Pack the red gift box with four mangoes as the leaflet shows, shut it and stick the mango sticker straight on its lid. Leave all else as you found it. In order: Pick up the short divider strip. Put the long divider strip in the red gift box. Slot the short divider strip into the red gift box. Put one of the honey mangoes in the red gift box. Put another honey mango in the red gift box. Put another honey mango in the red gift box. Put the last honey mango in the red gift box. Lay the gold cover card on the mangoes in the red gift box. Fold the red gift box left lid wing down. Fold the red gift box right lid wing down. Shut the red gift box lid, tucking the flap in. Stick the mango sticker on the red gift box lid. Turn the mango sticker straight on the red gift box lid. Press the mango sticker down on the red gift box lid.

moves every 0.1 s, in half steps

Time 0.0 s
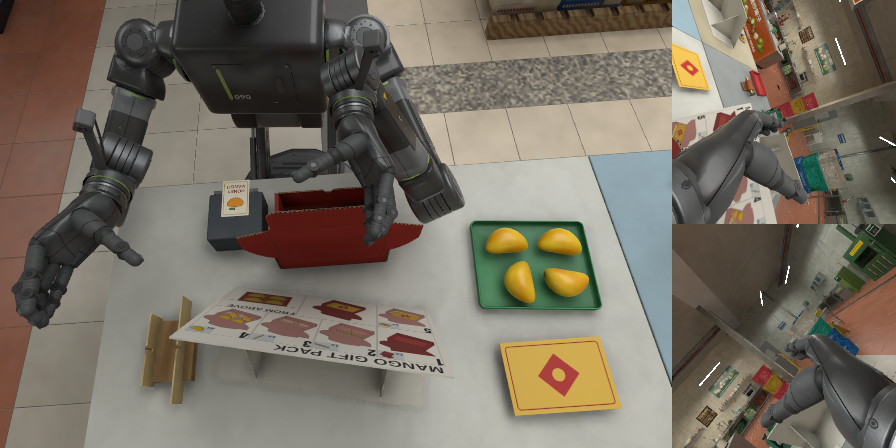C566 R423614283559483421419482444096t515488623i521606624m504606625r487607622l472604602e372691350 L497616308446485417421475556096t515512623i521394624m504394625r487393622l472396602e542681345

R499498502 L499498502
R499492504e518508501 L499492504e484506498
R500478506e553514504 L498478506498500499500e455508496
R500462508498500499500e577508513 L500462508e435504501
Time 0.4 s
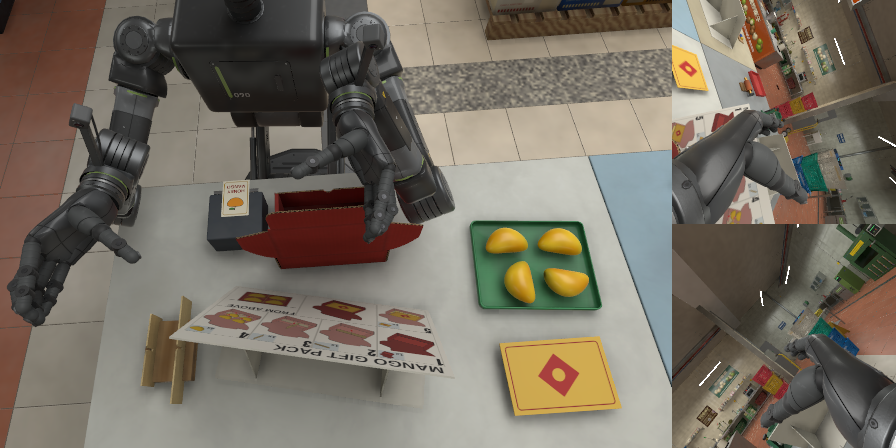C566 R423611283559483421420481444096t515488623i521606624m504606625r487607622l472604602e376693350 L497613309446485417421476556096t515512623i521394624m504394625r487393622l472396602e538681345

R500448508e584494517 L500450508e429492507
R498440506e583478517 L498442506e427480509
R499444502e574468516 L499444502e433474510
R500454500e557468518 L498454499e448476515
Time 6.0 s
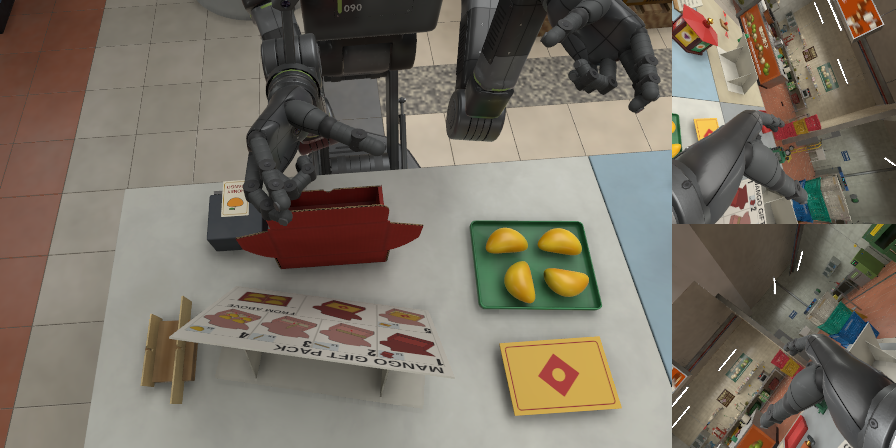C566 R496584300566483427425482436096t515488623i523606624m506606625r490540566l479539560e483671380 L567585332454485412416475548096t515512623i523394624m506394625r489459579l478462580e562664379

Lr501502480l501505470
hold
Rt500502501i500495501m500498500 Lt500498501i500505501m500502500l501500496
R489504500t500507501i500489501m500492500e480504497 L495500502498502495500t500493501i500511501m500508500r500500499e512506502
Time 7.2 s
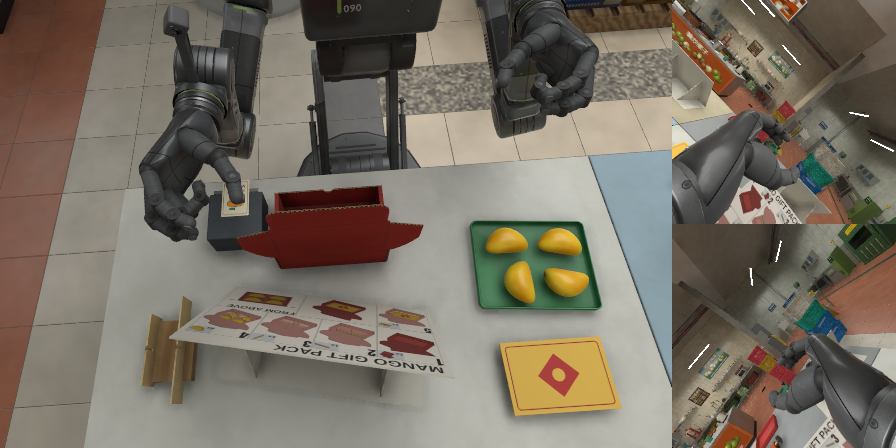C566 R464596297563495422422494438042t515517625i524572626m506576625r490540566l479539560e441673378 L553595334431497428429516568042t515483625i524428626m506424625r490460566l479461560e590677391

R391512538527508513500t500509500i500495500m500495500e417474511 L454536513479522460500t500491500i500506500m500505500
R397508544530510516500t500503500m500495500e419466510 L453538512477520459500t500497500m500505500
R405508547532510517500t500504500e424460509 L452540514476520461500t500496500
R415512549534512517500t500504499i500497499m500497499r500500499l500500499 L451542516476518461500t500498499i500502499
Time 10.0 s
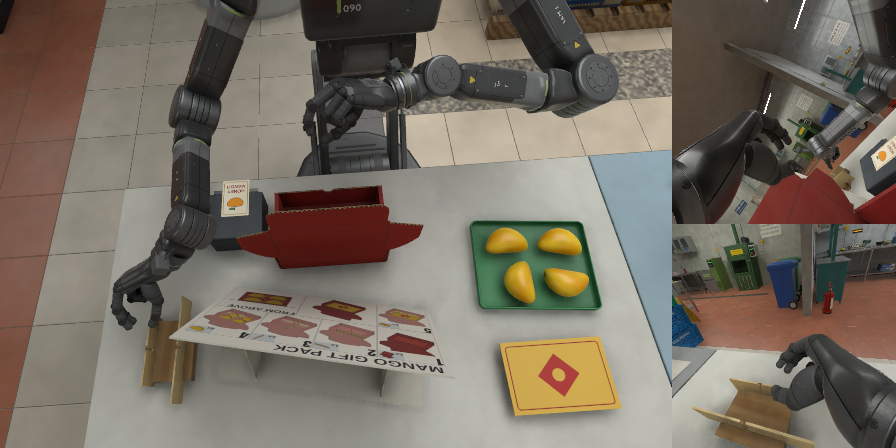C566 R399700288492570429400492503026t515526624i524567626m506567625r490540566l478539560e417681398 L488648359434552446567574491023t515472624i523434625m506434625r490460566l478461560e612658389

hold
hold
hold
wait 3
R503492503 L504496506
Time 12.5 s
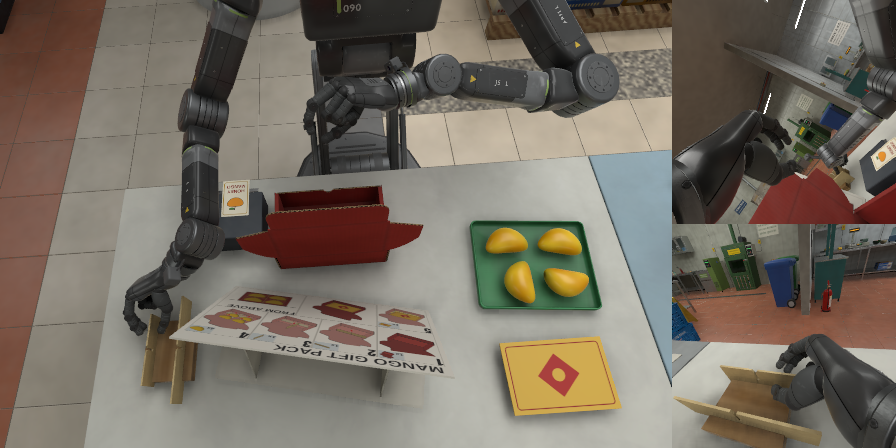C566 R399710287491570429400492505024t515527624i524566626m506566626r490540566l478539560e421683398 L488648359434552446567574491023t515472624i523434625m506434625r490460566l478461560e612658389

Rt500504501i500494500m500495500
Rt500504501i500494500m500495500
Rt500504500i500494500m500495500
Rt500506500i500493500m500494500
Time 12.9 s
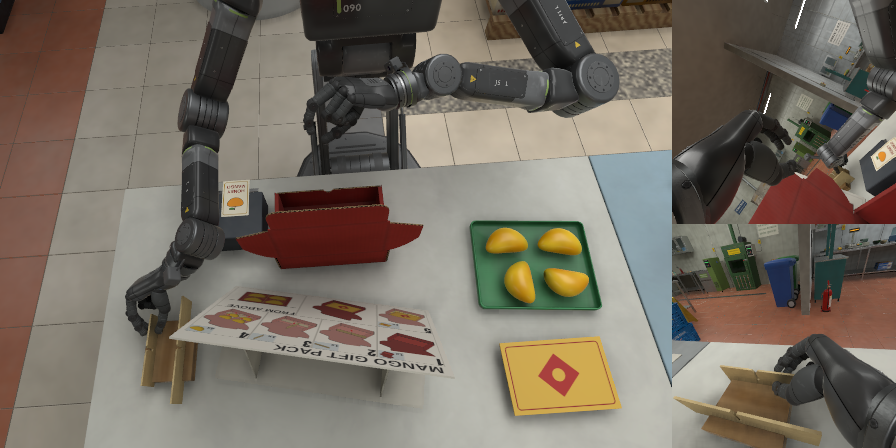C566 R399710287491570429400492505010t515532625i524557626m506558626r490540566l478539560e421683398 L488648359434552446567574491023t515472624i523434625m506434625r490460566l478461560e612658389

Rt500507500i500493500m500494500
Rt500506500m500494500
Rt500506499m500495499
Rt500505498i499495498m500499499r500500499l501500499
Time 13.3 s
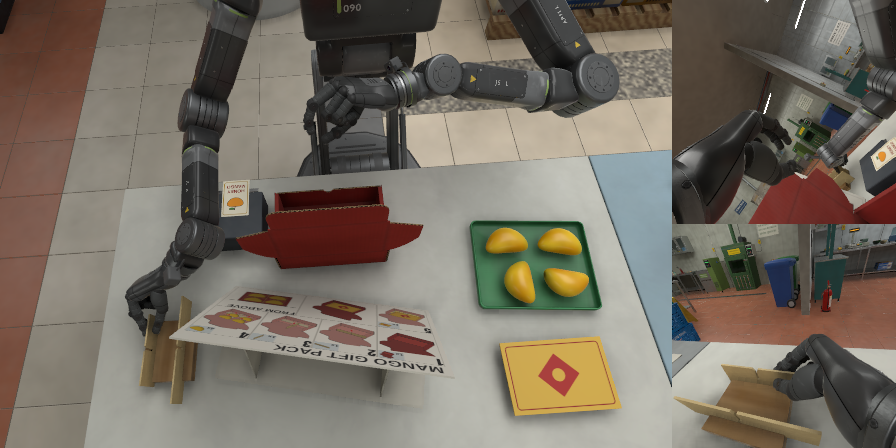C566 R399710287491570429400492505000t515537625i524553626m506552626r490540566l478539560e421683398 L488648359434552446567574491023t515472624i523434625m506434625r490460566l478461560e612658389

Rt501510496i498493497m500498497r500500498l501501498
Rt501515494i498491496m500495496r500500497l501500497
R501494503t502516494i498492497r500500497l501500497
R501488503r500500497l501500497
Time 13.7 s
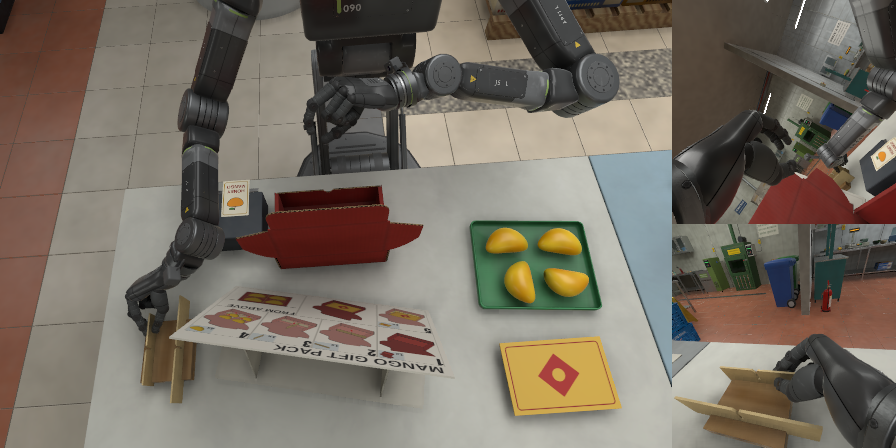C566 R399710287491570429400492505000t515538624i525551626m507552624r490540563l479539557e421683398 L488648359434552446567574491023t515472624i523434625m506434625r490460566l478461560e612658389

R501478503t502514495r500500497
R502468505497498497500r500500497l500500498e483494504
R503462514493496491500r500500497l500500498e474496518
R503460527489494483500
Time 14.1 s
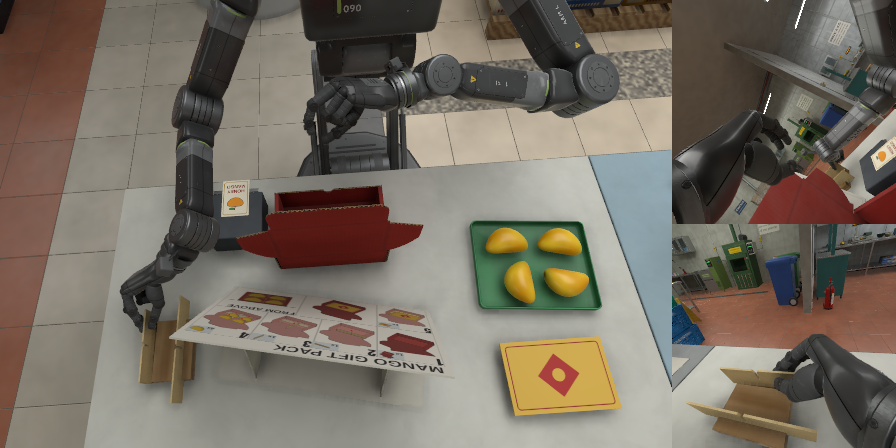C566 R400704289495568427400496503000t515538624i525551626m507553624r490540560l479539554e418682400 L488648359434552446567574491023t515472624i523434625m506434625r490460566l478461560e612658389

R505460538486490475500r500501497l500501498
R505464549482486468500
R506466556480484462500
R509466559481484461500m499495498r500501499l500501499
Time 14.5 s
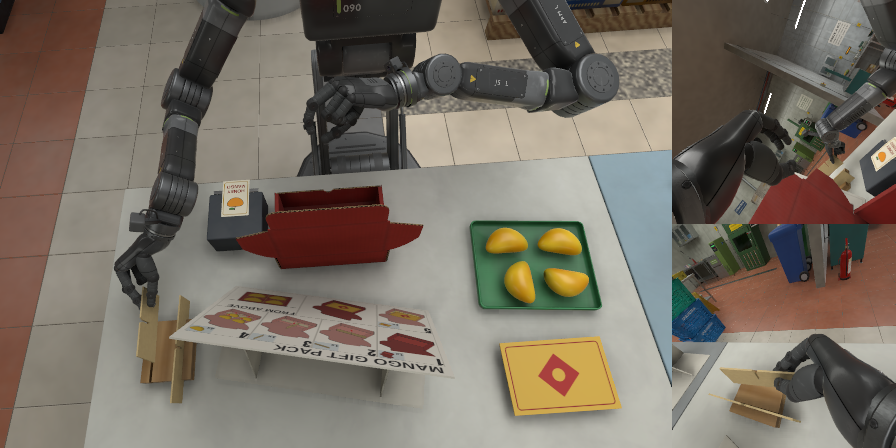C566 R401696299518557420402520493000t515538624i525551626m507553624r490540557l479540552e410684413 L488648360434552446567574491023t515472624i523434625m506434625r490460566l478461560e612658389

R512466558483482459500
R514468559486480458500e456486575
R516468560491480458500r499501499l500501499
R518470560496480455500
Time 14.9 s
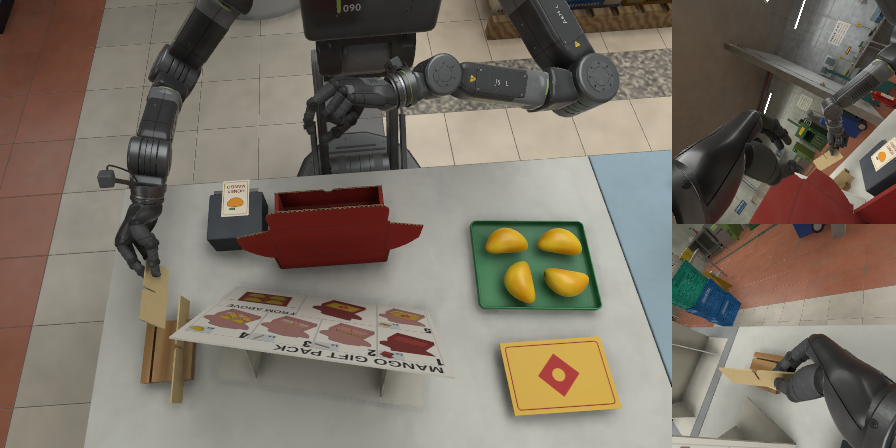C566 R404690309541542419413544479000t515538624i525551626m506553625r490541557l478541551e401682429 L488647360434552446567574491023t515472624i523434625m506434625r490460566l478461560e612658389

R520470559500480455500
R524470561502480456500r500502499
R528472560504480456500
R530472561506482455500
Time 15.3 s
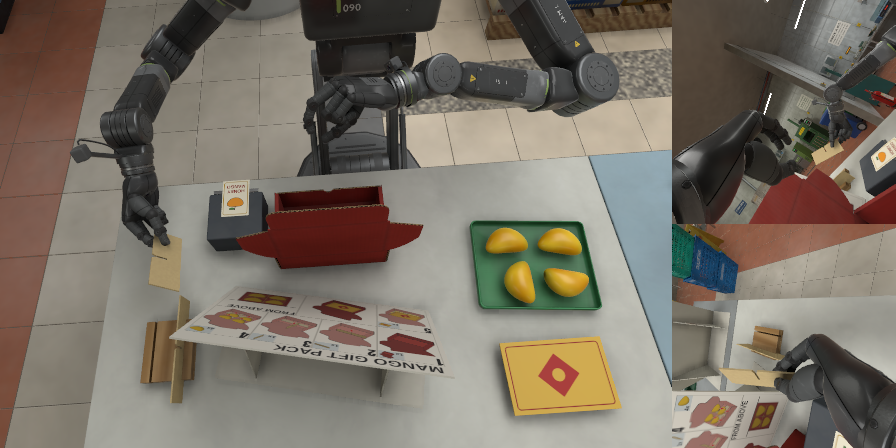C566 R411683324565524428438572469000t515538624i525551626m506553625r490543556l478542551e397679440 L488647360434552446566574491023t515472624i523434625m506434625r490460566l478461560e612658389

R532472562506484455500
R538470562507486453500
R543472561507486453500
R545470560506486455500e518514537
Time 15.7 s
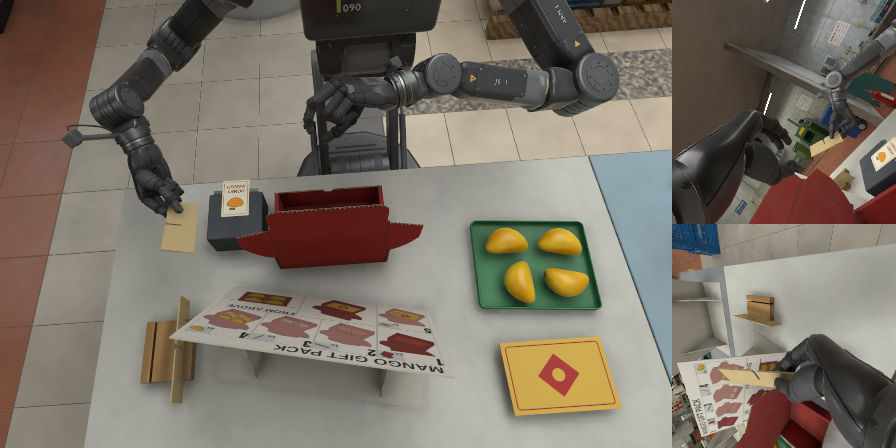C566 R419676337576504435468589468000t515538624i525551626m506553625r490543555l478542551e398680449 L488647360434552446567574491023t515472624i523434625m506434625r490460566l478461560e612658389

R551470558505488455500e522516536
R554472555505488453500t503515495i497492497e528522532
R560474551507488453500e533526526
R566474545508488456500
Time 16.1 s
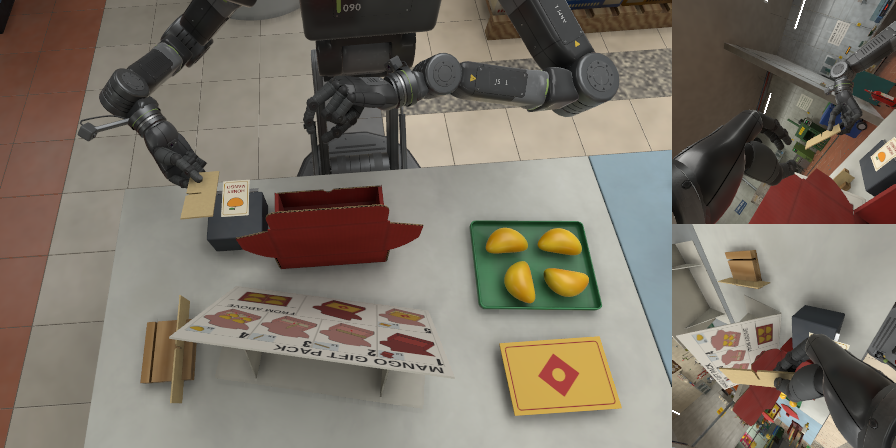C566 R431669349579481441501596471000t515539624i524551626m506553625r490543555l478542551e404684456 L488647360434552446567574491023t515472624i523434625m506434625r490460566l478461560e612658389

R571476538509490454500
R576478531511490455500
R581482523512490457500
R585486513514488458500
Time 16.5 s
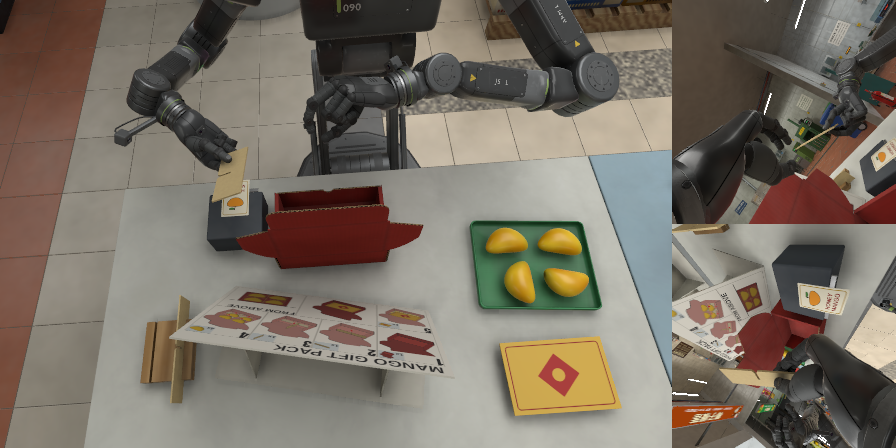C566 R447664356573462444533592480000t515539624i524551626m506553625r490543555l478542551e411690459 L488647360434552446567574491023t515472624i523434625m506434625r490460566l478461560e612658389

R588490506518490460500
R592494501520490460500
R587496497520490465500 L503498499
R578498493520492469500e535522481
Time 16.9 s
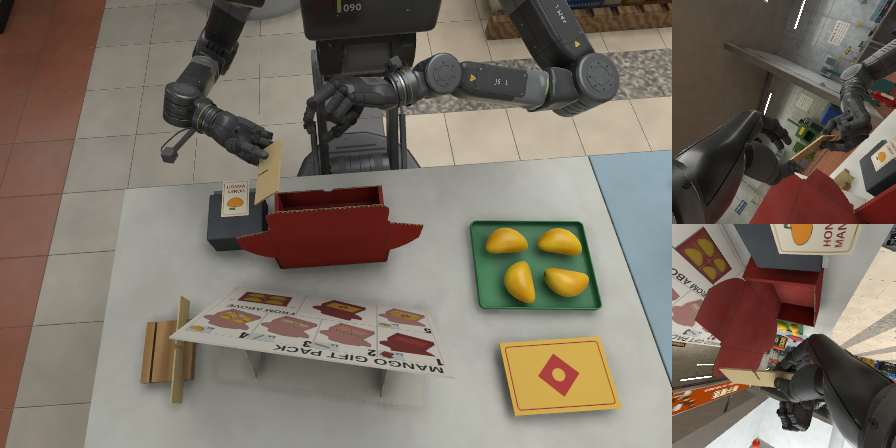C566 R465662356565450442558581496000t515539624i524551626m506553625r490543555l478542551e418694457 L488647360434552446567574491023t515472624i523434625m506434625r490460566l478461560e612658389

R560498493516494476500
R543500495511496483500
R525500497507498492500
R510500497503498497500
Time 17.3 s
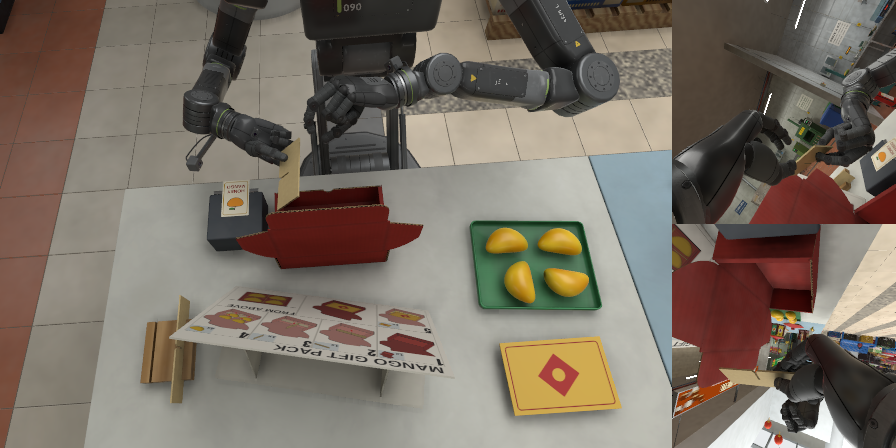C566 R472662355561448440567575503000t515539624i524551626m506553625r490543555l478542551e423697455 L488647360434552446567574491023t515472624i523434625m506434625r490460566l478461560e612658389

hold
hold
R502498501
hold
L497504497499500502500
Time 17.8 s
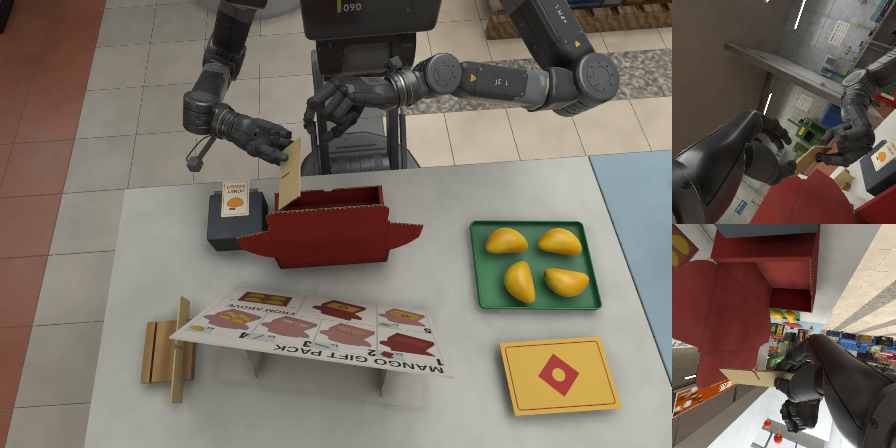C566 R472662355561448440567574504000t515539624i524551626m506553625r490543555l478542551e423697455 L488647360434552446567574491023t515472624i523434625m506434625r490460566l478461560e612658389

L492510493499502504500
L483518487499506504500
L477522482499508504500
L472526478496506505500
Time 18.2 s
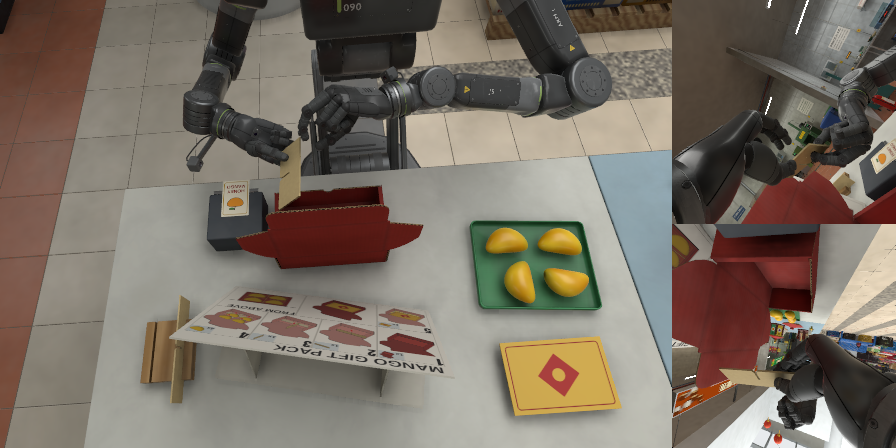C566 R472662355561448440567574504000t515539624i524551626m506553625r490543555l478542551e423697455 L486650358432550447565575488023t515472624i523434625m506434625r490460566l478461560e610660389

L472526478496504505500
L475522482499504502500
L482514485
L487508489
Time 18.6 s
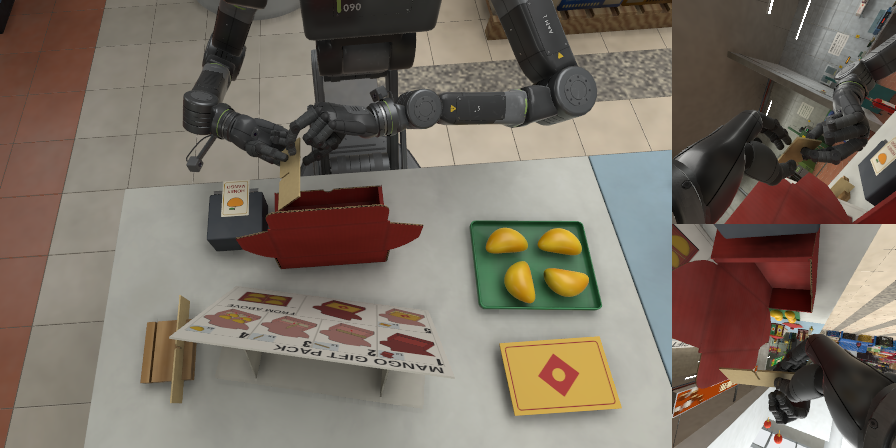C566 R472662355561448440567574504000t515539624i524551626m506553625r490543555l478542551e423697455 L479655353429548449563576485023t515472624i523434625m506434625r490460566l478461560e604663387

L492506493
Rt504515495
hold
L502498501499500502500
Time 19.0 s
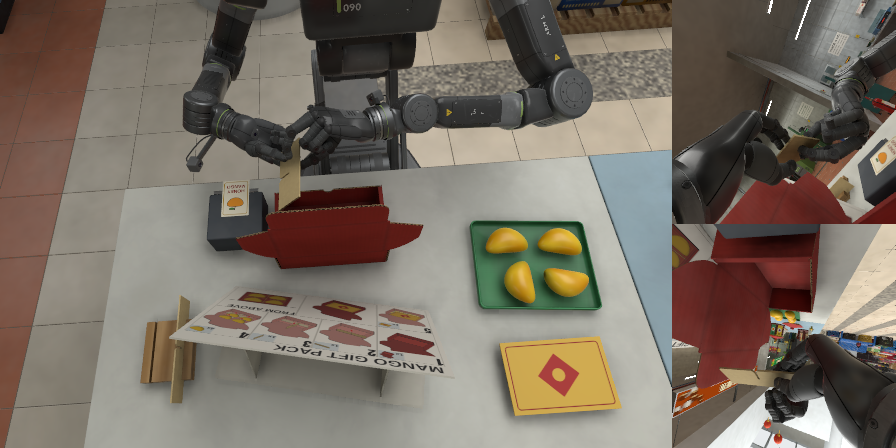C566 R472662355561448440567574504000t516539624i524551626m506553625r490543555l478542551e423697455 L478656353429548449563576485023t515472624i523434625m506434625r490460566l478461560e603664387

hold
hold
L503498499t500495500i500504500m500504500
hold
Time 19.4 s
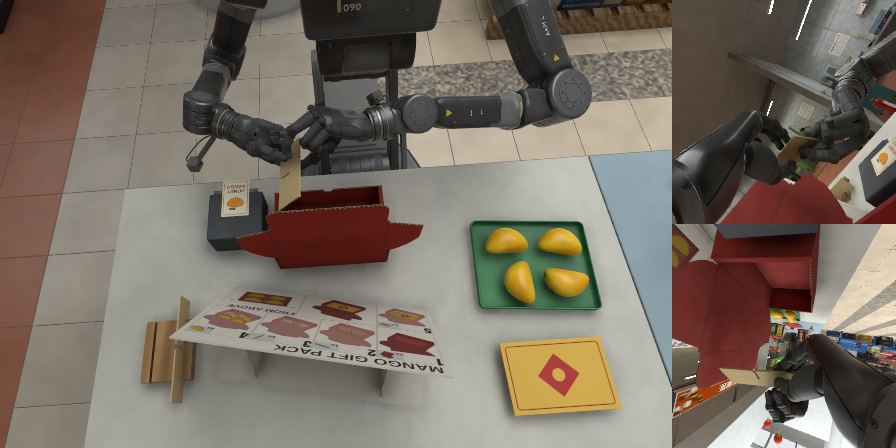C566 R472662355561448440567574504000t516539624i524551626m506553625r490543555l478542551e423697455 L478656353428548449562577485022t515471624i524435625m506435625r490460566l478461560e603664387

Lt500495500i500504500m500504500
Lt500496500i500504500m500504500
Lt500496500i500504500m500504500
Lt500496500i500504500m500504500
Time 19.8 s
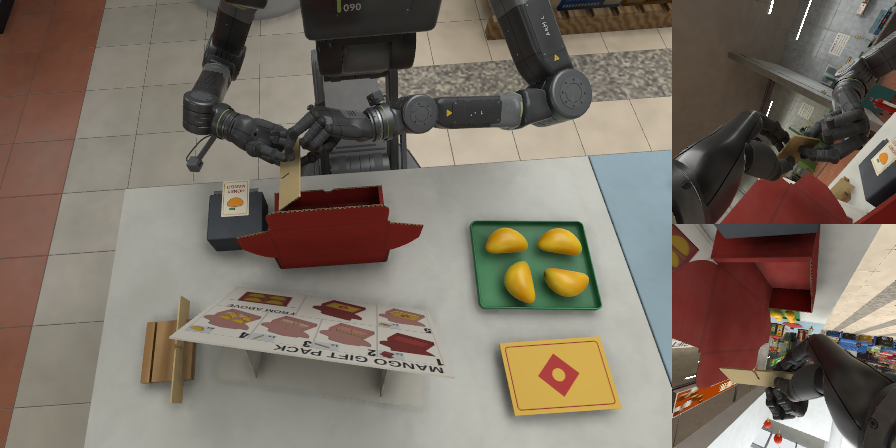C566 R472662355561448440567574504000t516539624i524551626m506553625r490543555l478542551e423697455 L478656352428548449562577485010t515465624i524440625m506440625r490460566l478461560e603664387

Lt500496500i500505500m500504500
Lt500496500i500505500m500504500
Lt500495500i500505500m500504500
Lt500495500i500505500m500504500
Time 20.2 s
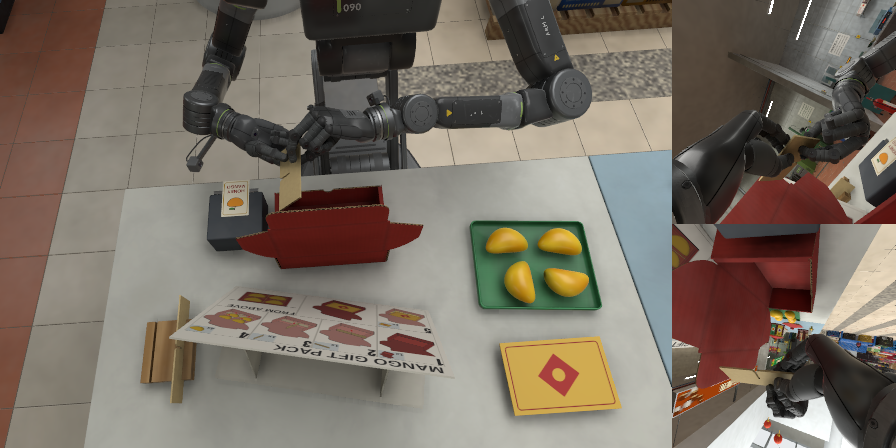C566 R472662355561448440567574504000t516539624i524551626m506553625r490543555l478542551e423697455 L478656352428548449562577485001t515461625i524445626m506445625r490460566l478461560e603664387

Lt499500500i500500499m500502500
Lt500494498i499503499m500502499l501500499
Lt501488495i498506497m500504497r500500497l501500497
Lt501484494i498508497m500506496
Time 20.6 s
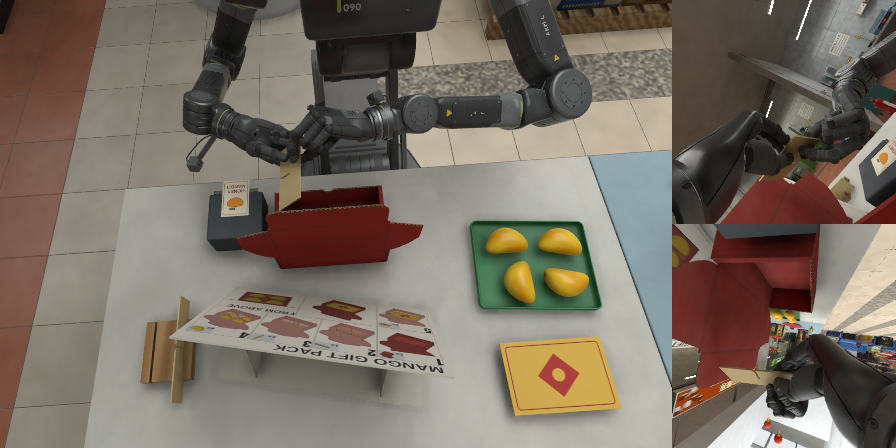C566 R472662355561448440567574504000t516539624i524551626m506553625r490543555l478542551e423697455 L478656352428548449562577485000t515460625i524445626m506446625r490460565l479461559e603664387

Lr500500497
Lr500500497l501500498
Ll501499498
L503500499r500500497l500500498
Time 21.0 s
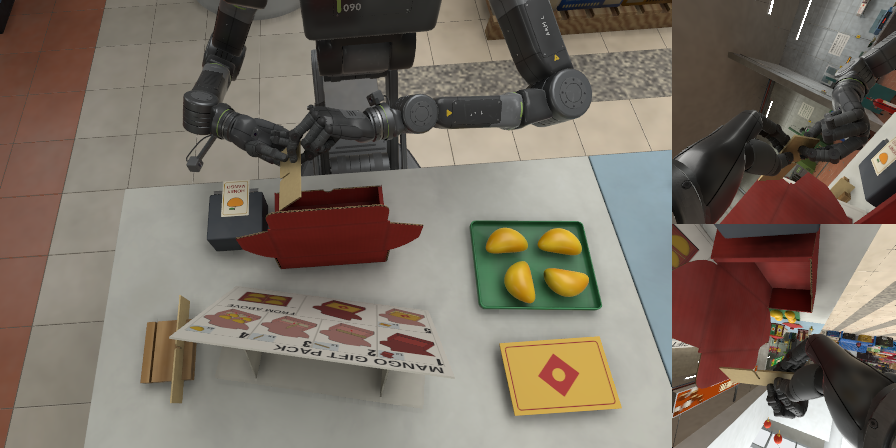C566 R472662355561448440567574504000t516539624i524551626m506553625r490543555l478542551e423697455 L478656352428548449562577485000t515459624i524446625m507446625r490460561l479460556e603664387

Lr500500497l500500498
hold
Lr500499497l500499498
hold
hold
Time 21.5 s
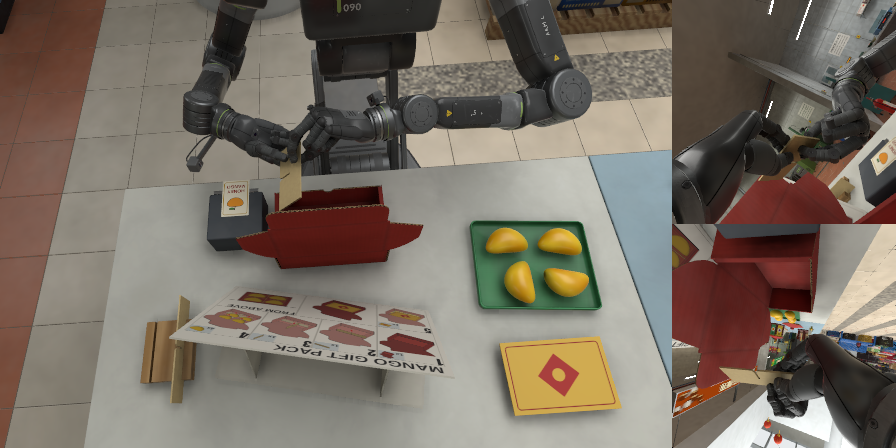C566 R472662355561448440567574504000t516539624i524551626m506553625r490543555l478542551e423697455 L478656352428548449562577485000t515459624i524446625m507446625r490459557l478459552e603664387

Rt502507498i499496498m500497499 Lt502486495r500499499l500499499
Rt500499500i500499500m500499500
Ri500501500m500501500
Rt500499500i500502500m500502500 Li498508497r499499499l500499499
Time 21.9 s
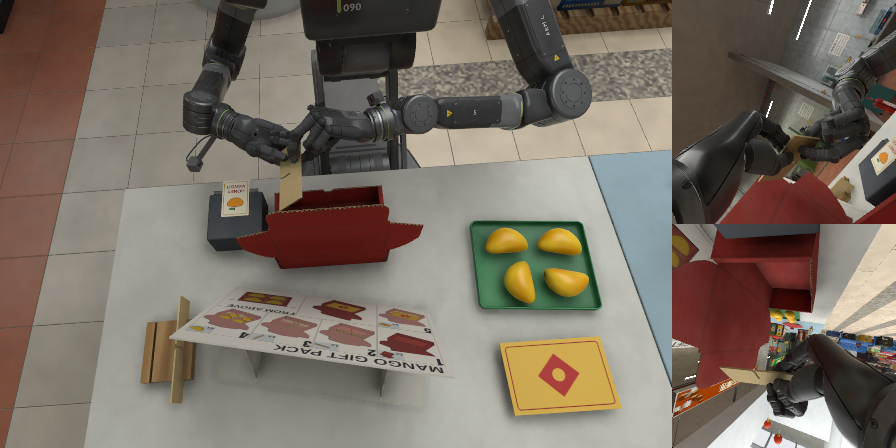C566 R472662355561448440567574504001t515537625i524551626m506554625r490543555l478542551e423697455 L478656352428548449562577485000t516459624i524446625m507446625r490459557l478459552e603664387

Rt500499500i500505501m500503500
Rt500498500i500505500m500503500
Rt500492499i502515499m500508500r500498504l500499503
Rt500489499i500517499m500511500
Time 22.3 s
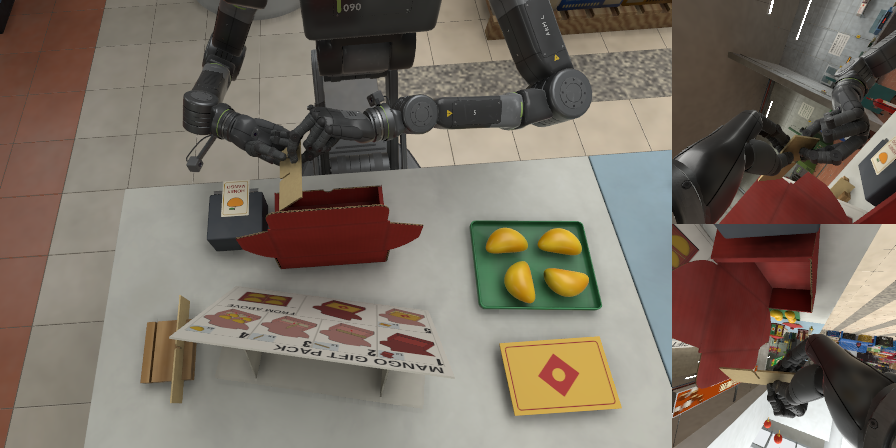C566 R472662355561448440567574504012t515532624i525558627m506560625r490542558l478541552e423697455 L478656352428548449562577485000t516459624i523446625m507446625r490458556l478458551e603664387

Rt500492500i500514499r500498507l501498506
Ri499506499r500500504l500499503
Rr500500504l500500503
Ri500499500r500500502l500500502
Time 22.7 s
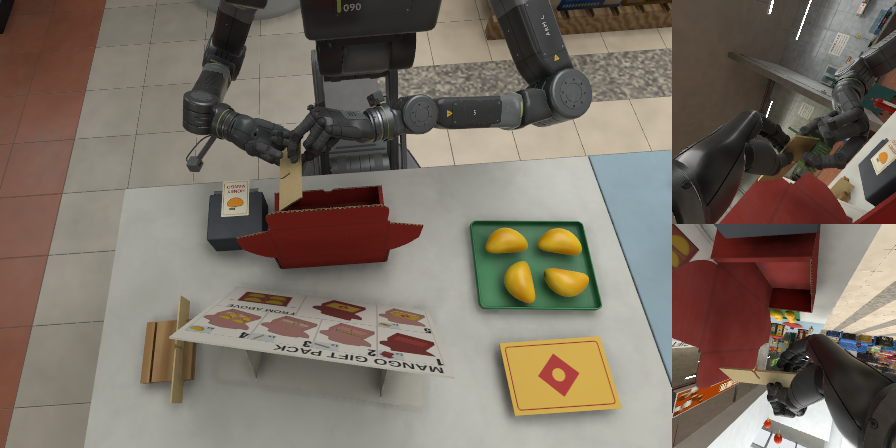C566 R472662355561448440567574504027t515526625i524568625m506567625r490541563l478540557e423697455 L478656352428548449562577485000t516459624i523446625m507446625r490458556l478458551e603664387

R499502502r500500502
R493504506r500500502
R487510512l501500501
R479516516500500504500r500499501
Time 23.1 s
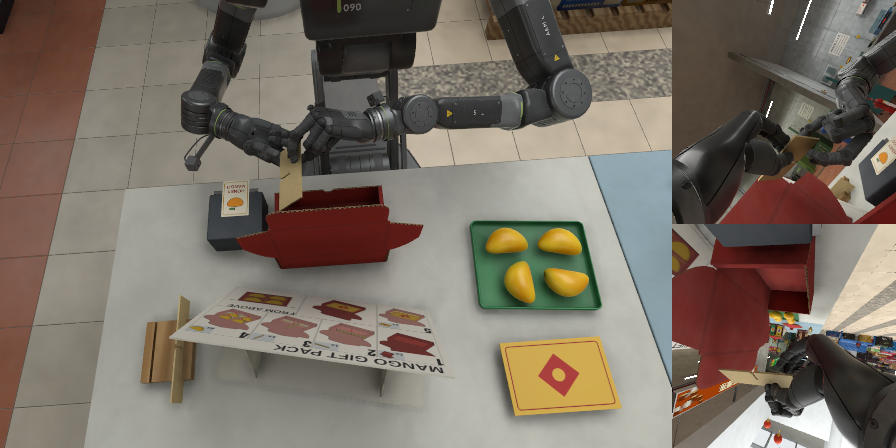C566 R470664357561448440567575504027t515526625i524567626m506567625r490541565l479540558e423697457 L478656352428548449562577485000t516459624i523446625m507446625r490458556l478458551e603664387

R472518513500498511500r500499501 L503502503501498498500
R464518505504494519500l500499501 L505508508501492496500
R457516490504490527500 L513514516505484493500
R454512474507488537500 L522520526506476490500
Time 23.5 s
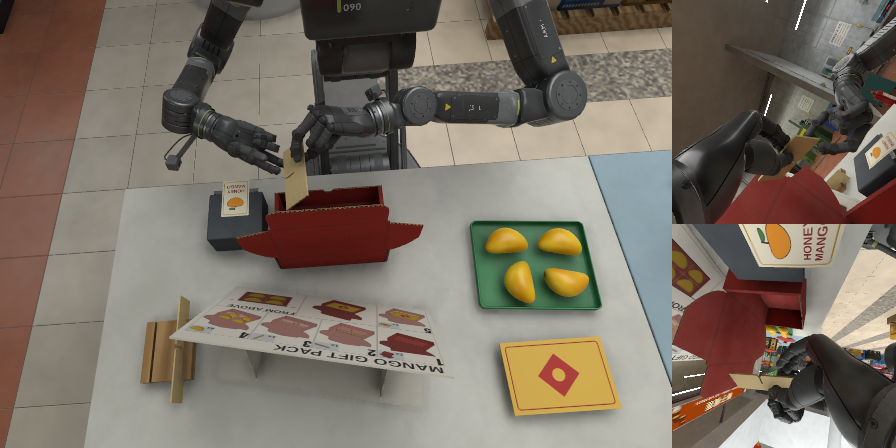C566 R462669356572460443554584509027t515526625i524567626m506567625r490540566l479539559e415693457 L480659355434551445566575491000t516459624i523446625m507446625r490458556l478458551e603668389

R456506459507486543500 L533518530507470481500e505524521
R458506454509486549500 L544516532510468474500
R457506449508486550500 L553508523513472466500
R458508447509486549500 L559500514515478461500
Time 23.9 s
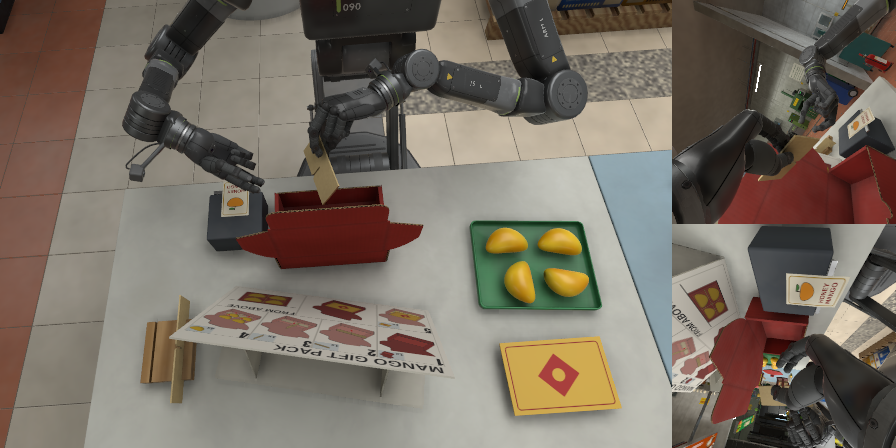C566 R453671347586491450520596518027t515526625i524567626m506567625r490540566l478539560e398680441 L490662360459567438579560512000t516459624i523446625m507446625r490458556l478458551e604669391

R459510444509484549500e448430412 L567494504517488455500
R460514442509484549500 L572496496520498454500
R461516440507486550500 L580500488519508456500
R463516441507486550500 L585506485519516462500
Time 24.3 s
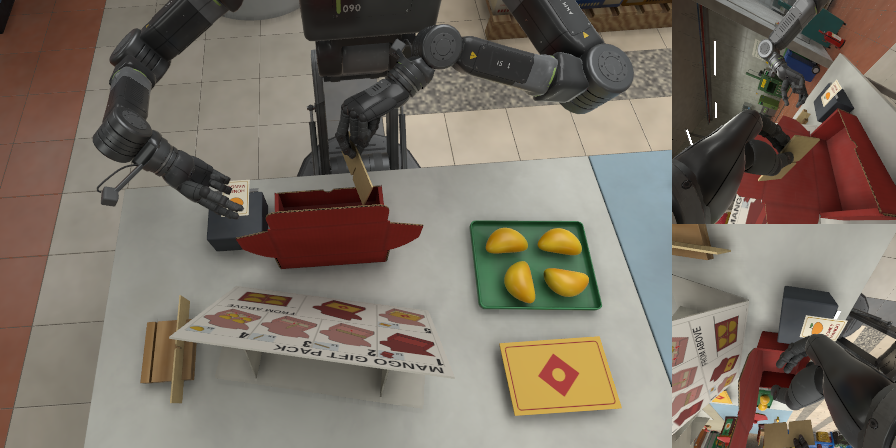C566 R444676335588525460484596523027t515526625i524567626m506567625r490540566l478539560e390666423 L506663359483583447594530517000t516459624i523446625m507446625r490458556l478458551e612649385

R463520439507486550500 L586512484517522466500
R465520435507486548500 L580516486513522473500
R469522437505484547500 L564516488509518482500
R471524437505484547500 L544512491507514488500
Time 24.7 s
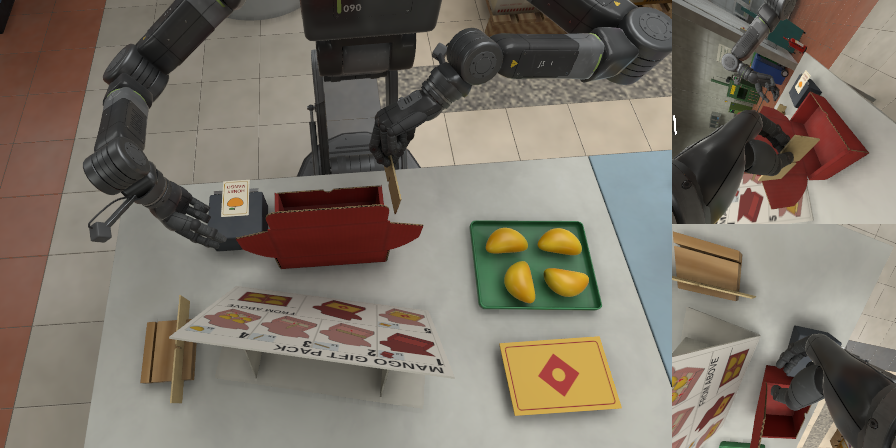C566 R437682323580552471454585524027t515526625i524567626m506567625r490540566l478539560e394659404 L520666357491589455599513506000t516459624i523446625m507446625r490458556l478458551e625636391

R472524438505484549500 L526508495
R472524438505484549500 L511502500501504498500
R475522441505482549500
R476522446505482549500
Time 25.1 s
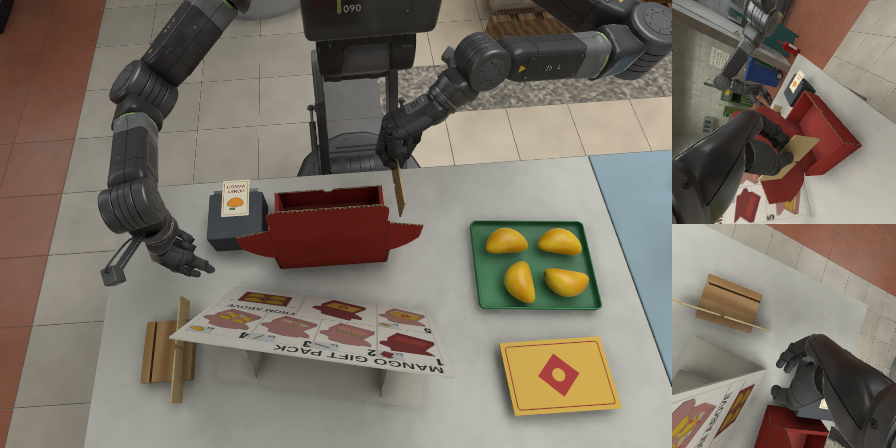C566 R428689309557581484422559519027t515526625i524567626m506567625r490540566l478539560e403654389 L523668356492590457599510502000t516459624i523446625m507446625r490458556l478458551e627635393

R477520453505482549500
R476518457505482549500
R477516459503480548500
R478514464505480549500
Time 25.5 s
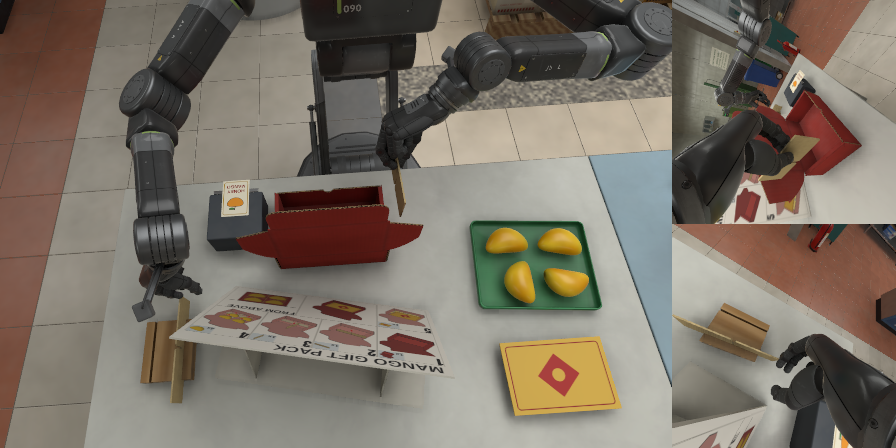C566 R422693301531595492406532510027t515526625i524567626m506567625r490540566l478539560e412650379 L524668356492590457599510502000t516459624i523446625m507446625r490458556l478458551e627635393

R479514471505480549500
R480514475504482546500
R484518481504484540500
R488524487503486531500
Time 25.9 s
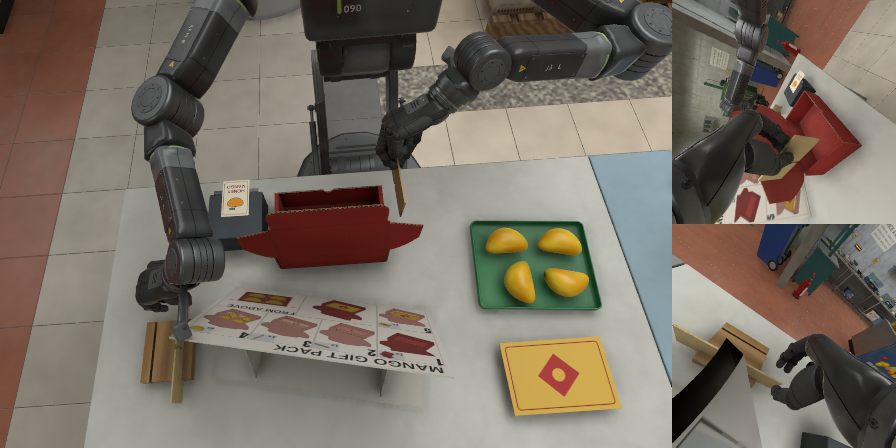C566 R415697295496600499400496497027t515526625i524567626m506567625r490540566l478539560e420649374 L524668356492590457599510502000t516459624i523446625m507446625r490458556l478458551e627635393

R492524493501490520500
R496520499500496511500
R500514500500498504500
hold
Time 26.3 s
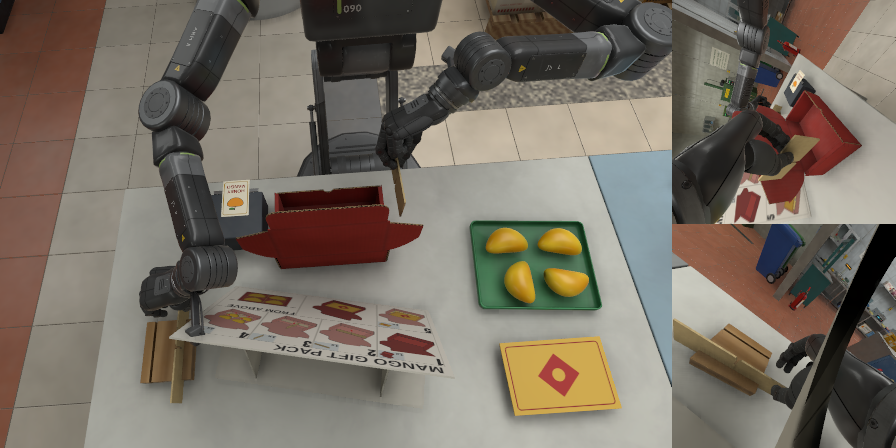C566 R414701294489599499401489493027t515526625i524567626m506567625r490540566l478539560e422650373 L524668356492590457599510502000t516459624i523446625m507446625r490458556l478458551e627635393

hold
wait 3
R501498503
R499500502 L501498503
hold
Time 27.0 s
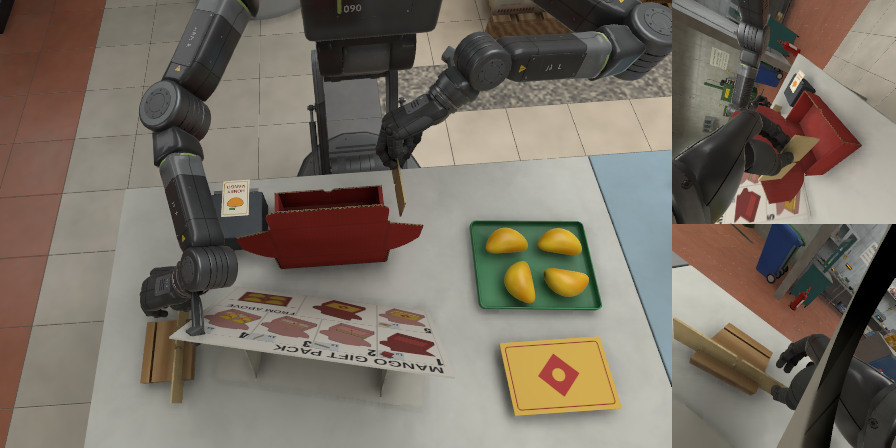C566 R413702294489599499401489493027t515526625i524567626m506567625r490540566l478539560e422651373 L524668356492590457599510502000t516459624i523446625m507446625r490458556l478458551e627635393

R501498503
hold
hold
R499502502
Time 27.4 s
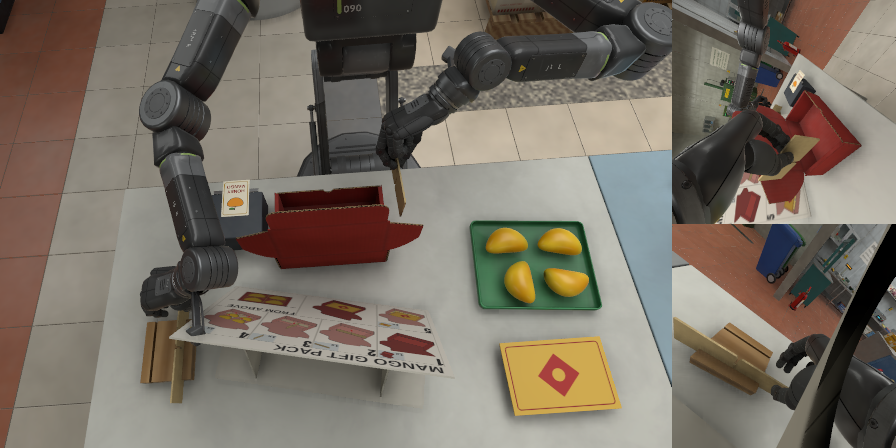C566 R414702294489599499401489493027t515526625i524567626m506567625r490540566l478539560e422651373 L524668356492590457599510502000t516459624i523446625m507446625r490458556l478458551e627635393

R499508502
R501514503
R501518503
R499520502
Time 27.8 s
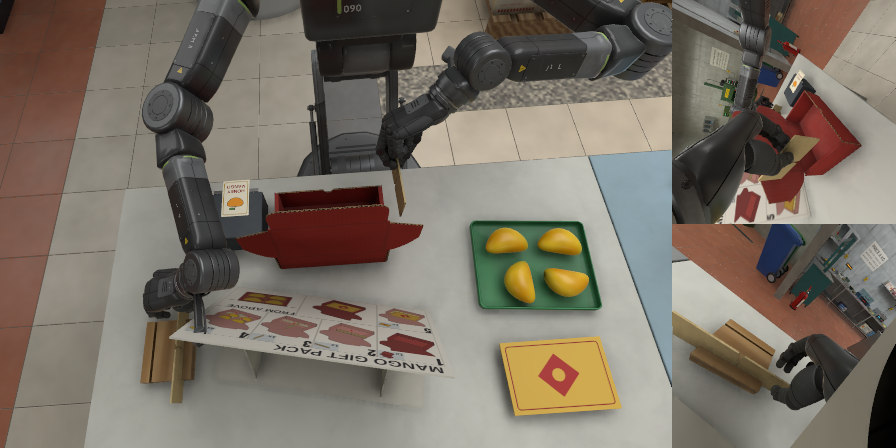C566 R413705295489599499401489493027t515526625i524567626m506567625r490540566l478539560e423652373 L524668356492590457599510502000t516459624i523446625m507446625r490458556l478458551e627635393

R499520502
R501514503
R501506503
hold
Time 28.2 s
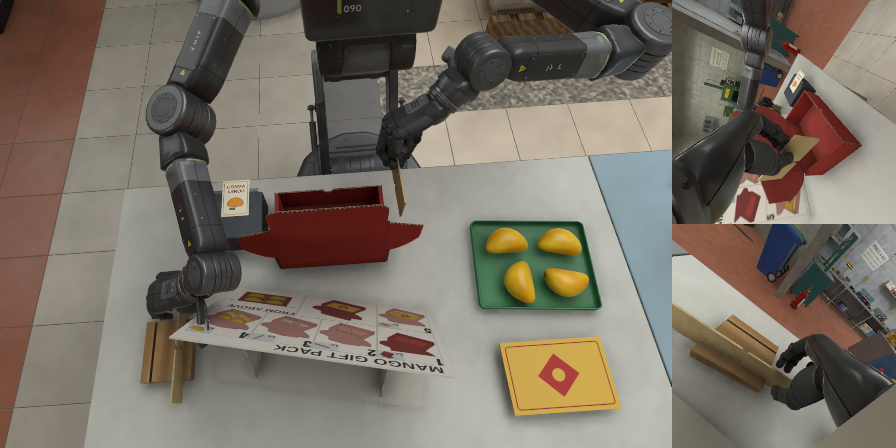C566 R413708295489599499401489493027t515526625i524567626m506567625r490540566l478539560e424653373 L524668356492590457599510502000t516459624i523446625m507446625r490458556l478458551e627635393

hold
R501498503
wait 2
Rt500506500i500494500m500495500
hold
Rt500506500i500494500m500495500 Lt501486495i499507498m499506498r500499500
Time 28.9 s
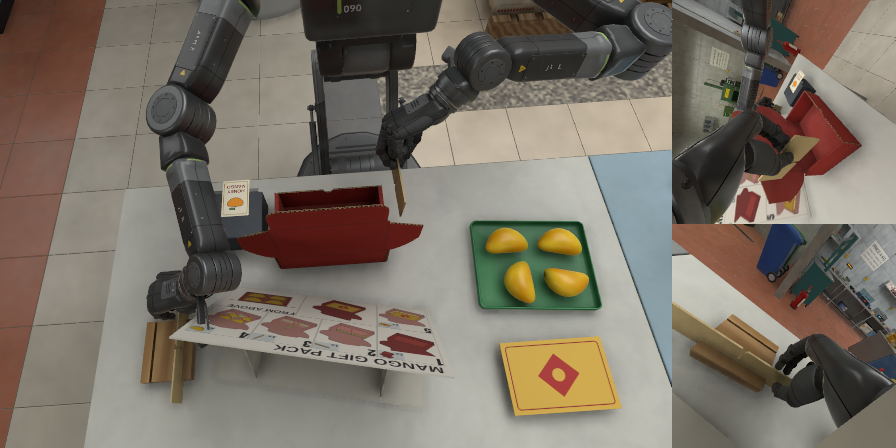C566 R413709295489599499401489493017t515531625i524562626m506563625r490540566l478539560e424654373 L524668356492590457599510502000t516459624i523446625m507446625r490458556l478458551e627635393

Rt500505500i500494500m500495500
Rt500505500i500494500m500495500
Rt500505500i500494500m500495500
Rt500505500i499493500m500495500
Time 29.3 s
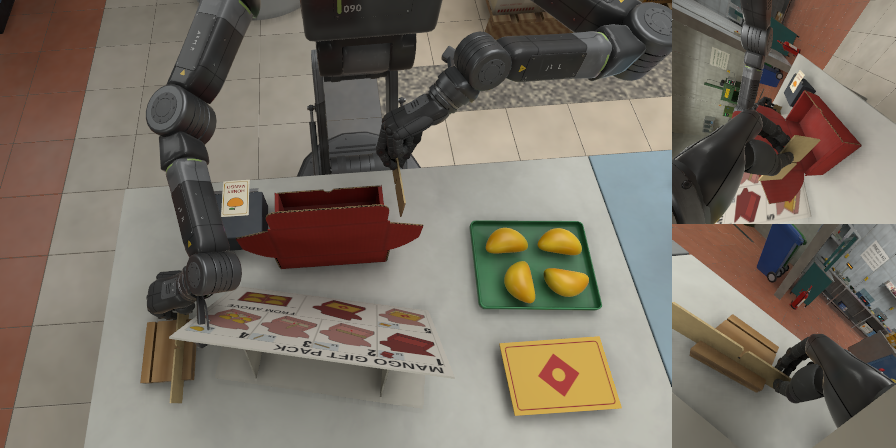C566 R413709295489599499401489493005t515536625i524555626m506557625r490540566l478539560e424654373 L524668356492590457599510502000t515459624i524446626m506446625r490457556l478458551e627635393

Rt500505500i499494500m500495500
Rt500506500m500495500
R499498502500502500500t500504498i499496498m500499499
R499498502t501509496i499494497m499498498r500500498l500500498
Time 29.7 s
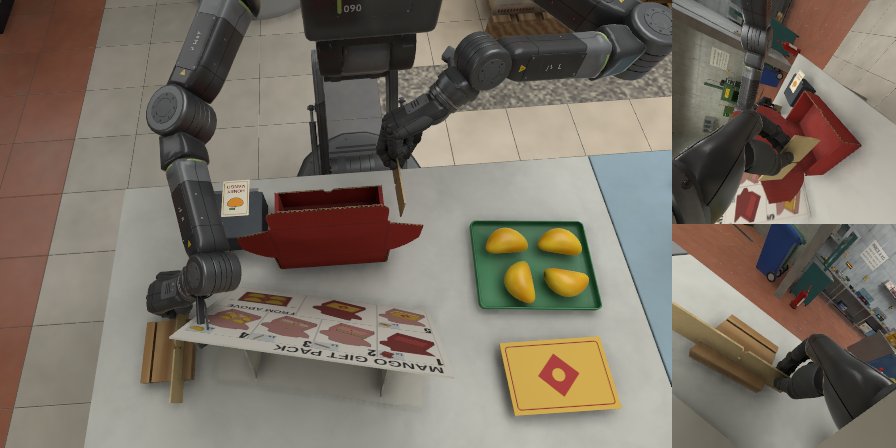C566 R413709295489599500401489494000t515538625i524552626m507554625r490540566l478539559e424653373 L524668356492590457599510502000t515459624i524446626m506446625r490457556l478458551e627635393

Rt501514494i498492497m499495497r500500497l501500497 L501498503
R501494503t501515494i498492497r500500497
R501488503i498491497m500495497r500500497l501501497
R499476504498498499500r500500497e487486501
